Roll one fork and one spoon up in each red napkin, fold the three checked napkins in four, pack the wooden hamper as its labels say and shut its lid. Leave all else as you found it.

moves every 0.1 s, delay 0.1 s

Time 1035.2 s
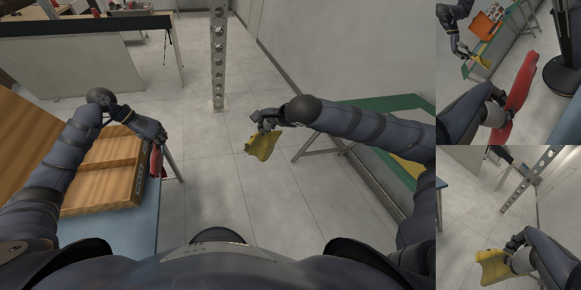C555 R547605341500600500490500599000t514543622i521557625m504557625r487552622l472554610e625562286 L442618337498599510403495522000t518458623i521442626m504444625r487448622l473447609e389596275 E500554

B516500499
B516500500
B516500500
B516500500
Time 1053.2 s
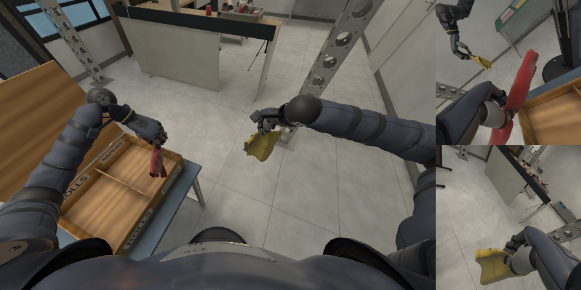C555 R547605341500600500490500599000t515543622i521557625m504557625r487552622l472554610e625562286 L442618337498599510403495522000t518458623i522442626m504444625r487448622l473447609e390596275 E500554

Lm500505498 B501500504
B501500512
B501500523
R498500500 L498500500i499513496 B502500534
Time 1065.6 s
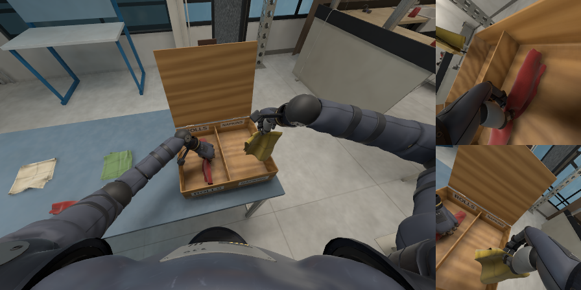C555 R547605342500600500490500599000t516543622i521557625m504557625r487552622l472554610e625562286 L489672352494596526403488521000t517459623i522443626m504444625r487449622l473448609e424614284 E500554

hold
hold
Lt500486495i499511496m500504498r501500499l500499500
L499499499t499495498i499505498m500501499r500496499l499495500
L498499499t499512501i499491499m500489500r500483501l499486501
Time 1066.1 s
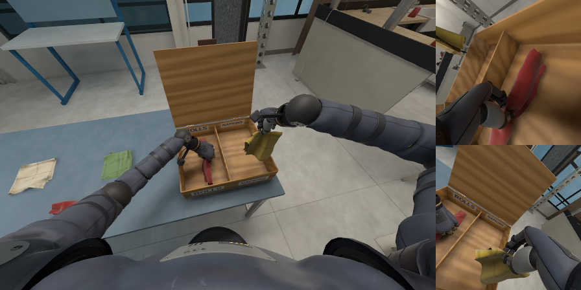C555 R547605342500600500490500599000t516543622i521557625m504557625r487552622l472554610e625562286 L489672352494596527403488521000t517459623i522443626m504444625r487449622l473448609e424614284 E500554

L497498499t498507501i500497499m500496500r500492500l500492500
L498497499t499516501i500488500m500490500r501489500l500492500
L498496500t499507500i500496500m500497500r500497499l501495500
R498503497 L498493500t500512500i500489500m500490500r500490500l500490500
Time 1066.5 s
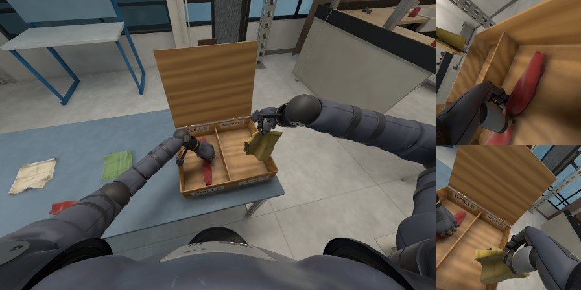C555 R547605342500600500490500599000t516543622i521557625m504557625r487552622l472554610e625562286 L488671351494596527403488521021t515471624i521435625m504435625r488435622l472436609e423614284 E500554

R495506495500499500500 L498489500t500513500i500488500m500487500r500489500l500485500
R493508493500498500500 L499483499t500511500r500488500l500487500
R493509493500498500500 L498476499
R493511492500498500500 L497471500
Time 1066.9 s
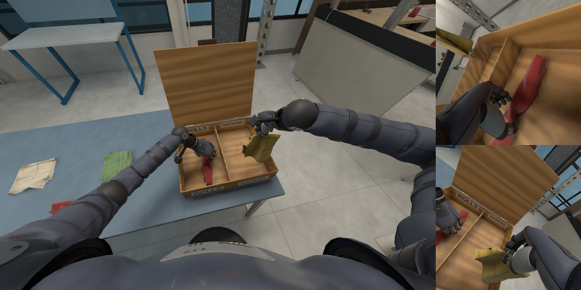C555 R545608339500600500488500599000t516543622i521557625m504557625r487552622l472554610e625563286 L487665351494596527403488521047t515484624i521422625m504422625r487422622l472420610e421613284 E500554

R493512492500498500500 L496467499i500499500
R493513493500498500500 L493465498496496498500l500499500
R494514493500498500500 L489463496493492497500t500501500i500499500m500499500r500499500l500498500
R495515495500498500500 L484462493490490496500
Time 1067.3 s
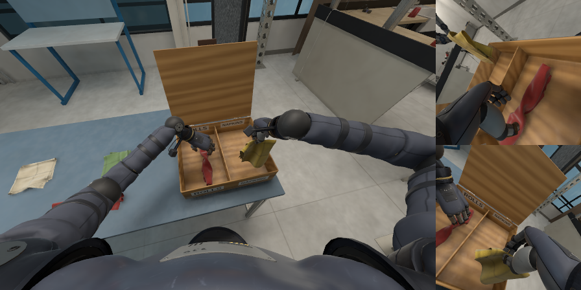C555 R542613336500600500485500599000t516543622i521557625m504557625r487552622l472554610e623566286 L485651351494597523402490517049t515486624i521421625m504421625r487420622l472418610e417610285 E500554

R497516496500498500500 L479462489489489496500t500502500i500498500m500497500r500498500l500498500
R499516497 L474465486489488496500
R501516498 L472468485489488496500t500503500i500497500m500497500r500497500l500498500
R501516499 L470474484491487497500r500498500
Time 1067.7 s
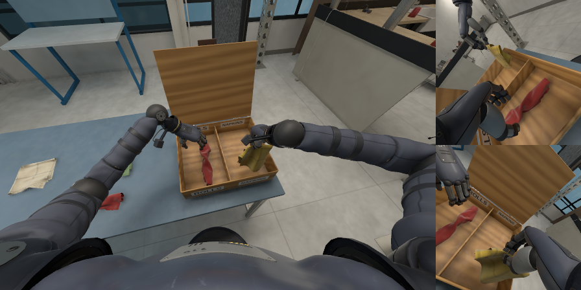C555 R541620335500600500483500599000t516543622i521557625m504557625r487552622l472554610e623570286 L475635345498600507400498502054t515487624i521419625m504419625r487418622l472416610e409607284 E500554

R500517499 L470479485494486498500t500503500i500498500m500498500r500498500l500498500
R500516499 L469484485497486499500
R500515499e499503499 L468486485499486499500t500502500i500498500m500498500r500498500l501498500e475496473
R500514499 L468489485500486500500
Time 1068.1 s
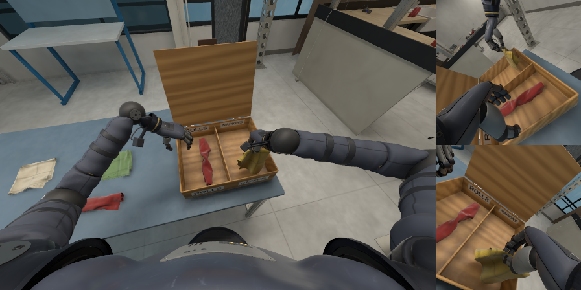C555 R541627335500600500483500599000t516543622i521557625m504557625r487552622l472554610e623573284 L462626338500600500402500481059t515490624i521417625m503416625r487416622l472413610e398604277 E500554

R500513499 L469492486500487500500t500502500i500498500m501498500r500498500l500499500
R500512500 L472495487500489500500
R500511500 L477497489499492500500i500499500m500499500
R500506500 L487498494499495501500
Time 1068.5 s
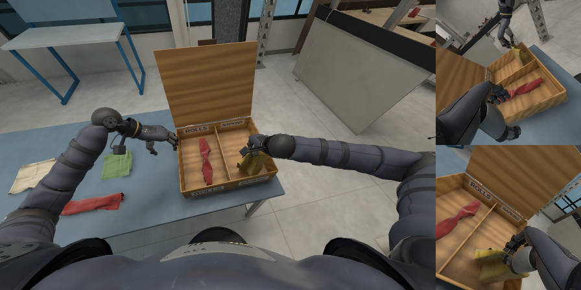C555 R542633335500600500483500599000t516543622i521557625m504557625r487552622l472554610e623575284 L449623333500600500407501464063t515492624i521415625m504414625r487414622l472412610e388601264 E500554

hold
L500500501500500500500
hold
hold
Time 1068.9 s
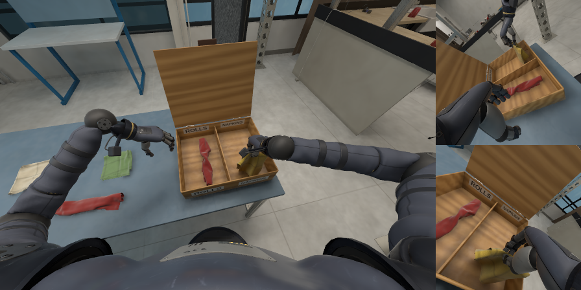C555 R541634334500600500483500599000t516543622i521557625m504557625r487552622l472554610e622575284 L447623332500600500408500461063t515492624i521415625m504414625r487414622l472412610e386600261 E500554

hold
hold
hold
R499499500 L500500500
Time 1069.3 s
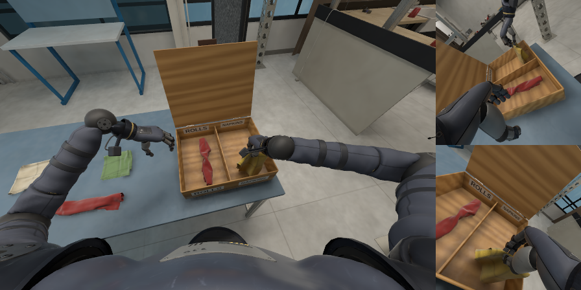C555 R542634334500600500483500599000t516543622i521557625m504557625r487552622l472554610e622575284 L447623332500600500408500461063t515492624i521415625m504414625r487414622l472412610e386600261 E500554

hold
hold
R500500500
hold
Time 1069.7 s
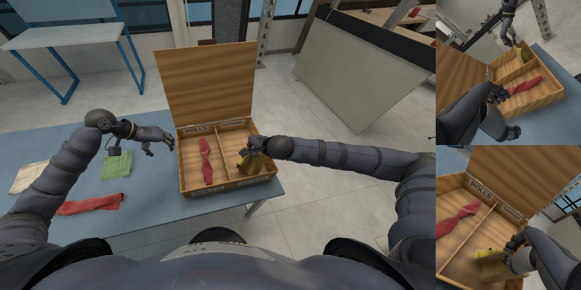C555 R541634334500600500483500599000t516543622i521557625m504557625r487552622l472554610e622575284 L447623332500600500408500461063t515492624i521415625m504414625r487414622l472412610e386600261 E500554

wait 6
R500504502498500500500 L493501497500497500500i500499500m500499500r500499500l500499500
R499508503497500499500 L486501494500494500500t500501500i500498500m500498500r500498500l500498499
R498509505497499499500 L481502492500492500500
R498510505497500499500 L479502491500491500500t500502500i500498500m500498500r500498500l500498499
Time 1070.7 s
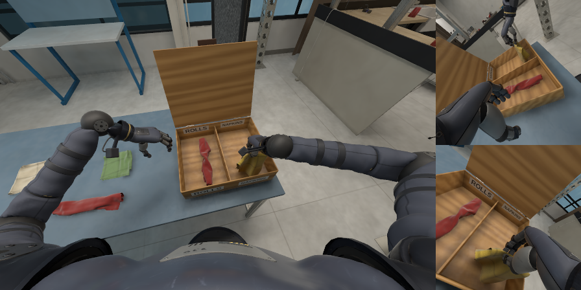C555 R541635335500600498483502599000t516543622i521557625m504557625r487552622l472554610e621576285 L444623331500600500410500457064t515492624i521414625m504413625r487413622l472411609e383599258 E500554

R499511507496500499500 L477503490500490500500
R498511508495500499500 L476504490500490500500t500503500i500498500m500498500r500498500l500495499
R498511510495500499500 L474505489500489500500e491491471
R497511511495500499500 L472505489500488500500t500502500i500498500m500498500r500498500l500496499e493492470
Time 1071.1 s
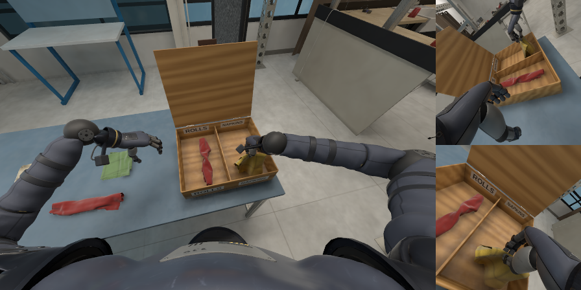C555 R541640338502600492483509598000t516543622i521557625m504557625r487552622l472554610e619577288 L434624327500600500417500445068t515494624i521412625m504411625r487411622l473412609e378594247 E500554

R497511513495500499500 L470506488500487501500e495493469
R497511514494500499500 L469507487500487501500t500502500i500498500m500498500r500498500l500499500
R497511515494500499500 L469508487500487500500
R496511516494500499500 L468508487500486500500l500498499
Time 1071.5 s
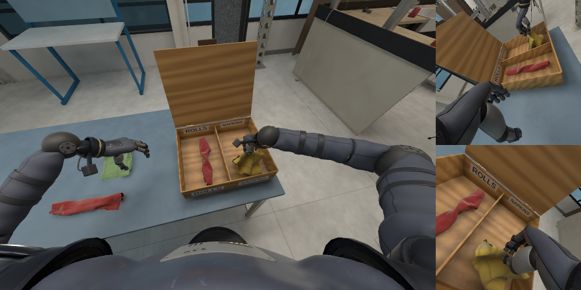C555 R539645343503599483483517597000t516543622i521557625m504557625r487552622l472554610e614578292 L422627322500600500429500430072t515496624i521409625m504409625r487409622l473408608e376591234 E500554

R496512516493500499500 L467509487499486500500
R496512516493500499500 L466510486499486501500
R496513515494500499500 L465510486500485501500
R497513515495500499500e483501512 L465510485500485501500
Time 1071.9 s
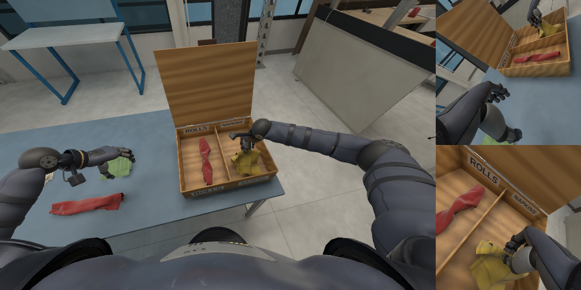C555 R538650349505596473483527595000t516542623i521557625m504557625r487552622l472554610e607580297 L407631316500600500445500417074t515498624i521409625m504408625r487408622l473407607e379593221 E500554

R497514515495500499500 L465511485499486500500l500501500
R497513516495500499500 L466512486499486500500
R496514515495500499500 L466514486500486500500l500499500
R496513515495500499500 L466514486500486501500
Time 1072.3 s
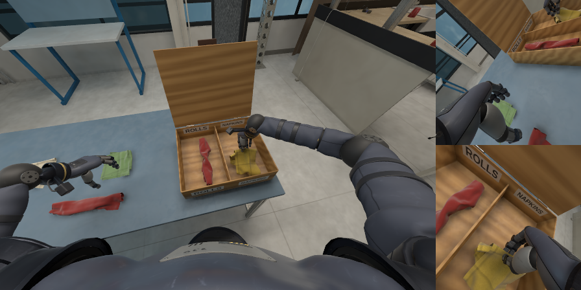C555 R536656356506593465484536592000t516542623i521557625m504557625r487552622l472554610e600581302 L392635310501600500464500407074t515498624i521409625m504408625r487408622l473408607e385596211 E500554

R496513515495500499500 L466515486500487501500
R497512515495500499500 L467516487500487501500
R497511515496500499500 L468516487500487500500l500501500
R496509515498500499500 L469516487500488500500
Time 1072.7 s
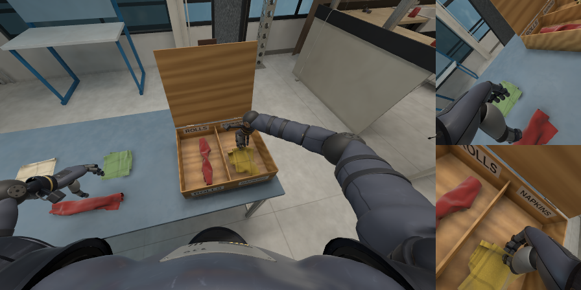C555 R535661362507590457484543589000t516542623i521557625m504557625r487552622l472554610e590583306 L377642305500600500484500401074t515498624i521409625m504408625r487408622l473406607e390599205 E500554

R496509514498500499500 L470516488500488501500
R497509514 L471516488500488501500
R497508513499500500500 L473515489500489500500
R497507513498500500500 L475515490500490500500
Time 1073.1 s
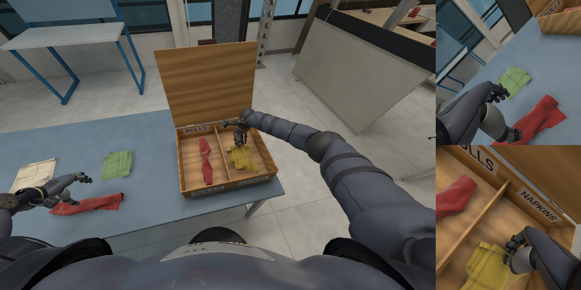C555 R534665368508588454485547587000t516542623i521557625m504557625r487552622l472554610e580585309 L364649299500600500502500400074t515498624i521409625m504408625r487408622l473407607e393601202 E500554

R497506512 L477514491500491500500
R497506511499500499500 L479513491500491500500
R498505510499500499500 L481511492500492501500
R498504509 L484510493500494501500
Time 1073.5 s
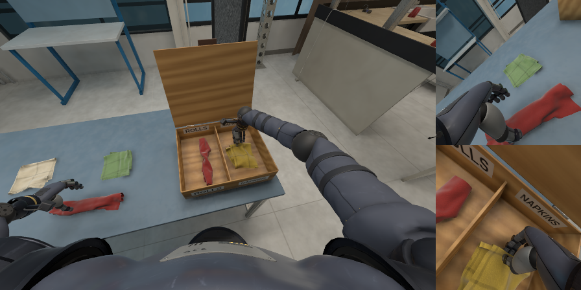C555 R532668373509587451485549586000t516542623i521557625m504557625r487552622l472554610e569586310 L354655295501600500516500401074t515498624i521409625m504408625r487408622l473407607e395603202 E500554

L490506496500496500500
hold
hold
hold
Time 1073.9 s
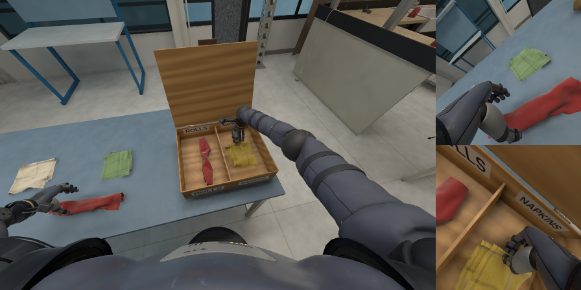C555 R532669375509587451485550585000t516542623i521557625m504557625r487552622l472554610e563586311 L349658293501600500523500403074t515498624i521409625m504408625r487408622l473407607e395604203 E500554

R500500500
hold
R499500501t501510496i500492497m500496498r500501500l500501500 L499502499
R499500503t500502499i500497498m500499499r500504500l500504500 L499506499500501500500
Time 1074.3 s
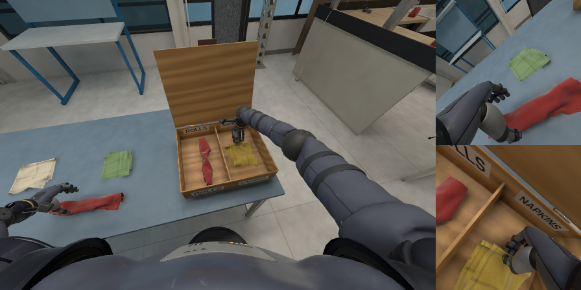C555 R532669375509587451485550585000t516542623i521557625m504557625r487552622l472554610e563586311 L349658294500600500523500403074t515498624i521409625m504408625r487408622l473407607e395604203 E500554

R499499505501500500500t499490501i500506500m500507500r501508499l500512500 L498510498t501496500i500502500m500501500r500501500l500501501
R499497507504500501500t499484502i500511501m500511501r501512500l499513500 L497512498500501501500t501491500i500504500m500502500
R498495508507500501500t499486502i500508501m500508501r500510500l500509500 L497514498500502501500t500497500i500501500m500501500r500502500l500502501
R499492508509500501500t500487501i500510500m500510500r500511500l501510500 L498515498500502500500t500502500i499500500m500501500
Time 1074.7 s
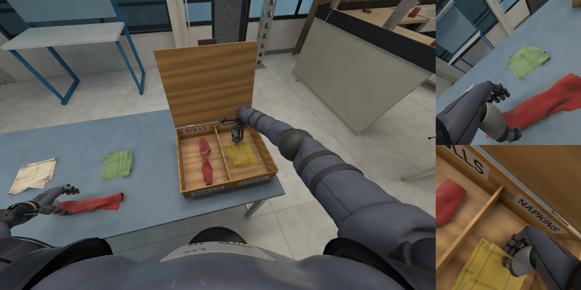C555 R532669377509587452485549586008t515537623i521560625m504560625r488558621l472562610e562585311 L349661293500600500522500402071t515496624i521410625m504409625r487409622l473407608e396604204 E500554

R499488508511500502500t500494500i500505500m500505500l501506500 L499515498501502500500i500499500
R499484507513500503500t500492500i500508500m500508500r500510500l501509500e533493499 L499516499
R499480503513500503500t500496500i500504500m500504500r500506500l500504500 L500516499500501500500
R501476497513500503500t500494500i500506500m500506500r500506500l500506499 L500514499
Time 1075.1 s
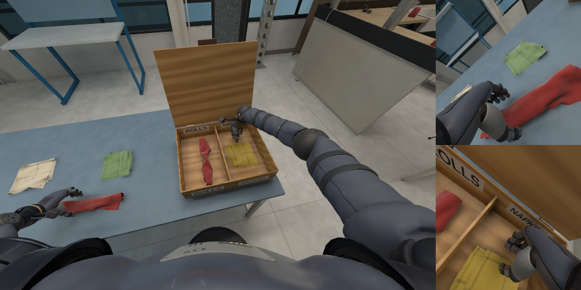C555 R531665381507594466484535592033t515523624i521571626m504571625r488570621l472573610e573584311 L348667292500600501519501402070t515495624i521411625m504410625r487410622l473409608e396606205 E500554

R502476494511500503500 L500513500
R502478492507499502500l500503500 L500511500
R501479491505497501500 L500507500t500498500i500501500r500504500l500504501
R502478491504496501500 L500503500t500493500i500503500m500502500
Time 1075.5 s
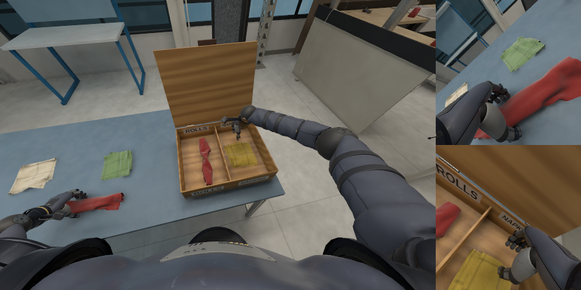C555 R531655380503599484482516597046t515517624i521578626m504578625r488578621l472580609e587581308 L347674292500600501518501402070t515495624i521411625m504410625r487410622l473409608e397608208 E500554

R504476489504496502500e523488495 Lt500496500m500503500r500502500
R505475487505495502500 Lt500495500i500505500m500505500r500505500l500504500
R505474485506495502500 Lt500495500i500511500m500512500l500504500
R506474484506495502500 Lt500495500i500505500r500505500l500504500
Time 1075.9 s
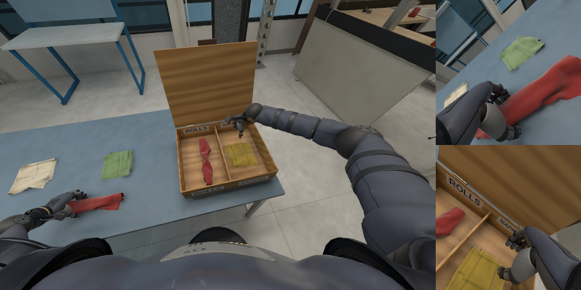C555 R532645376502600492476509597047t515516624i521578626m504578625r488578621l472581609e598576305 L348675292500600501518501402063t515492624i521414625m504413625r487415622l473414610e397608208 E500554

R507475484505494501500 L500500500501500500500t500488500i500510500m500511500r500511500l500510500
R508477483503491501500 Li500505500m500505500r500505500
R509478481501489501500i500499500m500499500l500499500 L500501500t500489500i500511500m500505500r500510500l500510499
R511479481500489500500 Lt500492500i500506500m500505500r500506500l500503500
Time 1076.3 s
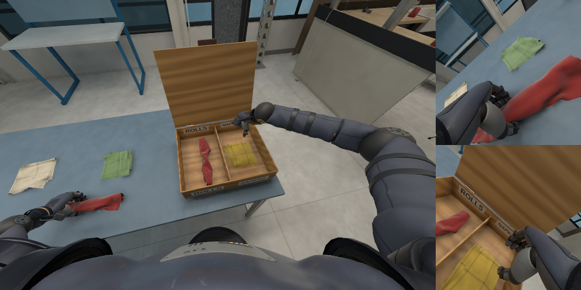C555 R535634369501600500466500594047t515516624i521578626m504578625r488578621l472581609e608572300 L348675292500600501518501402042t515482624i521425626m504426625r487425622l473424610e397608207 E500554

R513480481500488500500 Lt500489500i500506500m500511500r500508500l500505500
R514482481500488500500t500501500e522484484 L500501500501500500500t500496500i500506500m500505500r500506500l500505500
R515483481499488500500m500499500r500499500l500499500e521485483 Lt500490500i500506500m500507500r500506500l500510500
R515485481499489500500e520487482 Lt500495500i500506500m500506500r500506500l500505500
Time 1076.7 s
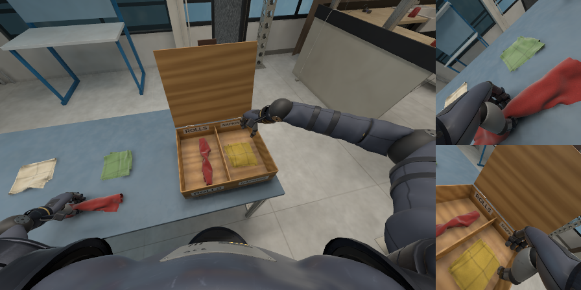C555 R539626362500600501452500588046t515516624i521577626m504577625r488578621l472580609e618566293 L347674292500600502518501402027t515474625i521433626m504433626r487432622l473430609e397608207 E500554

R516488481499490500500t500501500i500499500e518489482 Lt500494500i500506500r500506500l500505500
R516490482499491500500 Lt500493499i500506499m500507499r500506500l500506500
R514491484500492500500 Lt500492499i500507499m500507499r500506499
R512493487500493500500 Lt500492499i500506500m500507499r501507499l500506500
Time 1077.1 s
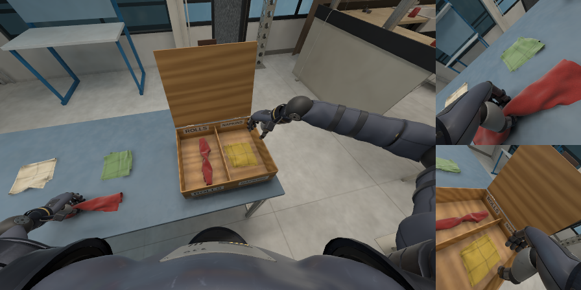C555 R547620352500600500438500578044t515517624i521576626m504576625r488577621l472579609e625561285 L347674292500600502518502402016t515470625i521441626m504438626r487440622l472439609e397608207 E500554

R509496491499495500500 Lt500496499m500507499r501506500l500506500
R504498496499497500500 Li500507499m501507499r500506500l500506500
L500502500500500500500i500508499m501501499r500506499l501506500
R499500500500500500500 Li500508498r500506499
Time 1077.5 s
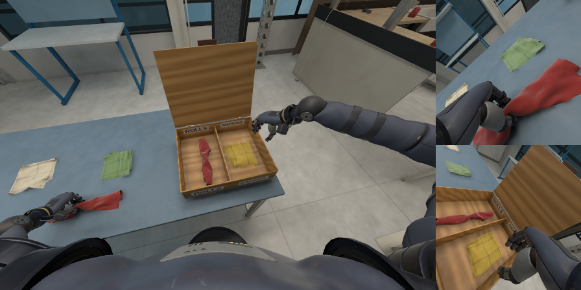C555 R551618348500600500432500573044t515517624i521576626m504576625r488577621l472579609e629560281 L347674292500600503518503402012t516471626i521445626m504444626r487447622l472447610e397608207 E500554

L500502499t499492498i499504499m500502499
Lt500487497i499505498m500504499
Lt500483495i499506497m500505499
L500500500t501481494i499508496m500505498
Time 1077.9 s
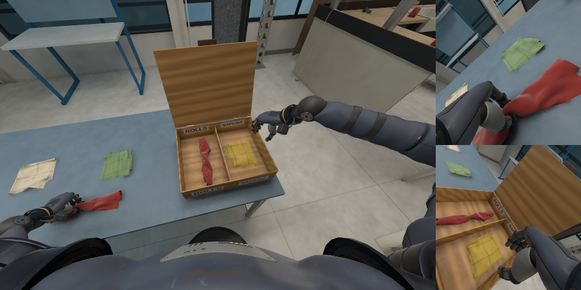C555 R551618348500600500432500573044t515517624i521576626m504576625r488577621l472579609e629560281 L347675292499600503518503402007t516469625i521448626m504446625r487451622l473451610e397608207 E500554

L500496500
L500492501
L501490501499500500500i499509497
L501489501
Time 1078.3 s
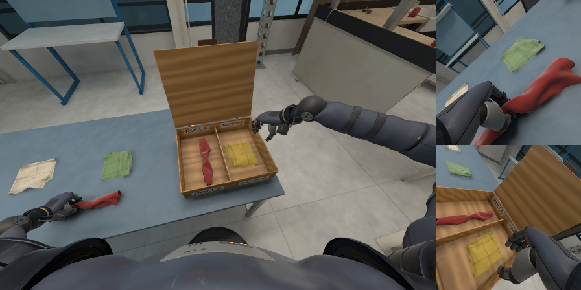C555 R551618348500600500432500573044t515517624i521576626m504576625r488577621l472579609e629560280 L348673292500600502518502402001t516464624i521448625m504447625r487452621l473451610e397608207 E500554

L501487501
L500487501499500500500
L500488501
L500490501
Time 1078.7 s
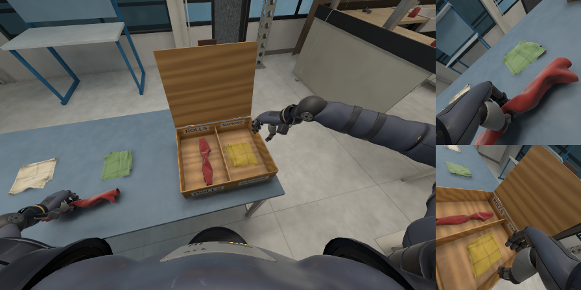C555 R551618348500600500432500573044t515517624i521576626m504576625r488577621l472579609e629560280 L348668293500600501518501402001t516464624i521448626m504447625r487453621l473451610e396606206 E500554

L501492501
L501495500499500500500
L500498500
L500499500
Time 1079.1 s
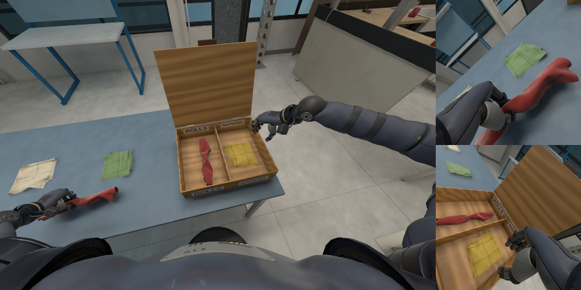C555 R551618348500600500432500573044t515517624i521576626m504576625r488577621l472579609e629560280 L348665293500600500518500402001t516464624i521448626m504447625r487453621l473451610e395605205 E500554

hold
hold
hold
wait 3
L503492501500501500500
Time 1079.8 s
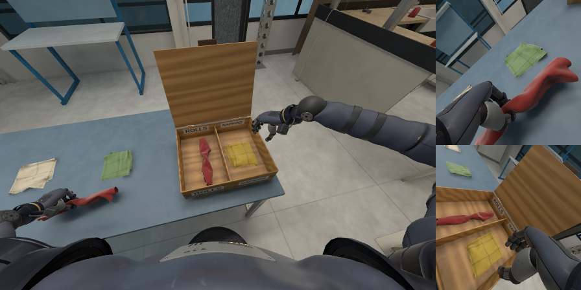C555 R551618348500600500432500573044t515517624i521576626m504576625r488577621l472579609e629560280 L348665293500600500518500402001t516464624i521448626m504447625r487453621l473451610e395605205 E500554

L505485502500503500500
L507480503500504500500
L508479503500503500500
L508478504500503500500
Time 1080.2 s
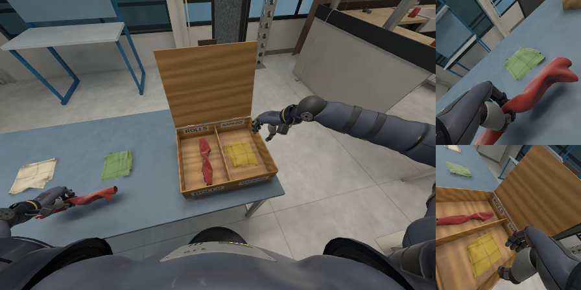C555 R551618348500600500432500573044t515517624i521576626m504576625r488577621l472579609e629560280 L350660294500600500515500401001t516464624i521448626m504447625r487453621l473451610e394603204 E500554

L509478505500504499500
L511479505500505499500
L512479505500505500500
L513481506500506500500
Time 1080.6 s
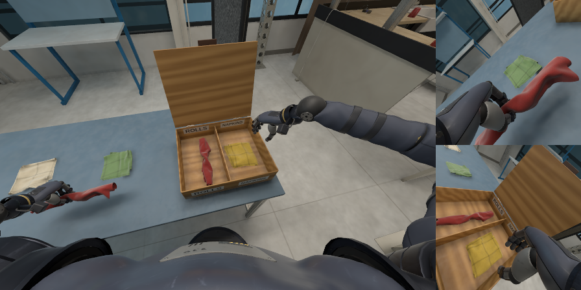C555 R551618348500600500432500573044t515517624i521576626m504576625r488577621l472579609e629560280 L354651296500600500509500400001t516464624i521448626m504447625r487453621l473451610e392600202 E500554

L514483507500507500500
L515484507500509500500
L516484508500510500500
L518484509500511500500
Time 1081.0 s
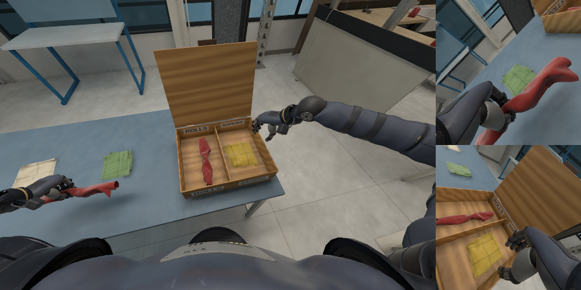C555 R551618348500600500432500573044t515517624i521576626m504576625r488577621l472579609e629560280 L360643298500600500498500400001t516464624i521448626m504447625r487453621l473451610e390598203 E500554

L520485509500512500500
L522485511500512499500
L523485512500512499500
L524485512500512500500
